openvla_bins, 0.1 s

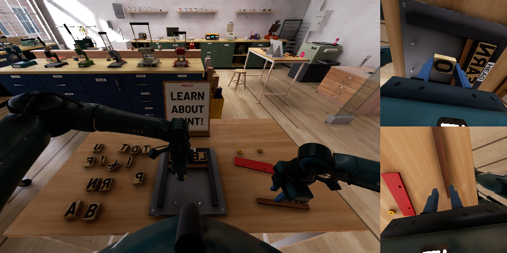R 306 238 448, 0 76 65, -10 64 -76, 27. L -34 175 494, 0 77 64, 0 -64 77, 48. Base. Head 0 40. Camera 531, 0 -77 -64

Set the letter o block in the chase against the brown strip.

134 132 127 128 128 128 62 131 130 131 127 126 128 98 128 128 128 128 128
